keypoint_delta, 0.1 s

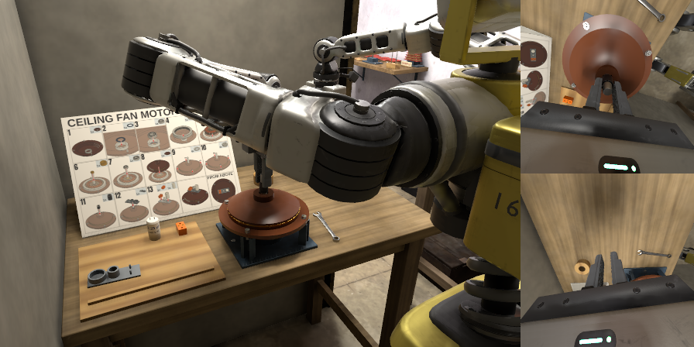R 173 344 1039, 0 100 1, 56 1 -83, 14. L 3 386 792, 0 100 0, 51 0 -86, 20. Base. Camera 542, 0 42 91, 100 1 0

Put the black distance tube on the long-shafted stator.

R500500500 L500500501495500507505500490 B500500500
